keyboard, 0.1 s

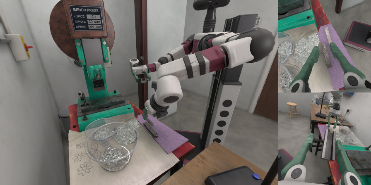R 17 227 732, 28 28 -92, -96 1 -29, 60. L 36 307 461, -23 78 59, 92 -3 40, 31. Camera 393, -2 40 92, 100 4 0

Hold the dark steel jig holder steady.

R> a2 f6 s2 i3 j1 x13 L> d5 f8 s14 i1 q1 j1
